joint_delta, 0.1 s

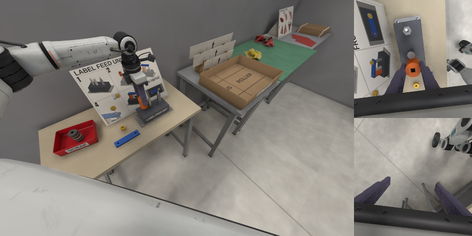R joints 148 -6 116 98 32 75 111, 334 -496 342, 0 0 -100, 0 100 0, 128. L joints 93 47 -97 81 -87 86 -3, 534 298 132, 0 0 -100, -61 -79 0, 38. Torso joints 381. Camera 144 19 544, 61 15 -78, 24 -97 0

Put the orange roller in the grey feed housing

L481499496499489479500490
